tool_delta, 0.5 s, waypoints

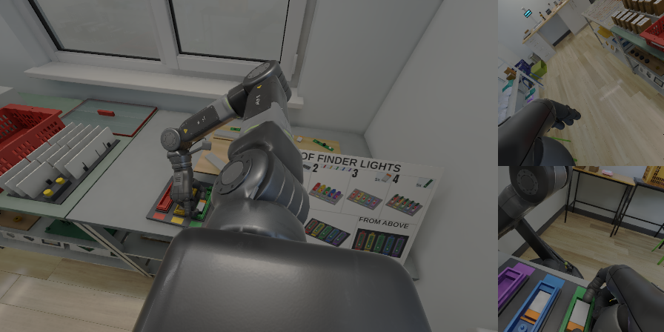R -132 560 334, 39 92 -9, -21 -1 -98, 22, tips 16 21 107, 17 71 108, 6 44 67, -10 42 59, -21 40 54. L -522 78 -143, 0 100 0, 99 0 -15, 96, tips 15 12 123, 21 -106 124, 4 -106 125, -13 -107 122, -28 -104 102. Base. Head -81 47. Camera 602, 3 74 68, 100 -4 0

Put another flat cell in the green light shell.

R497499508500500500497t500501499i500497499m500500500r500500499l500500500 L500500500 B500500500
